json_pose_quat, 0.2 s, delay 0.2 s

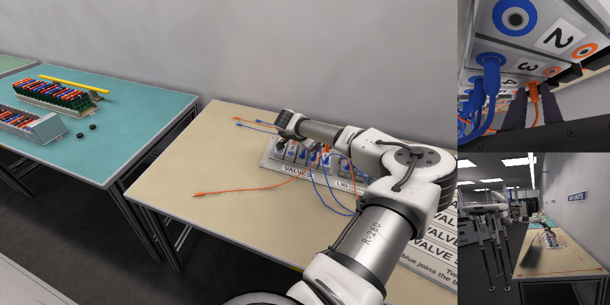R 927 -40 68, 53 -52 -67, 70 71 0, 21. Base. Camera 246 32 592, 67 29 -69, 39 -92 0
{"arm": {"position": [0.927, -0.040, 0.068], "rotation": [0.374, 0.346, 0.847, -0.151], "gripper": 0.021}, "base": [0.000, 0.000, 0.000]}

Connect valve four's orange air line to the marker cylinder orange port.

{"arm": {"position": [0.920, -0.034, 0.084], "rotation": [0.347, 0.352, 0.858, -0.143]}}
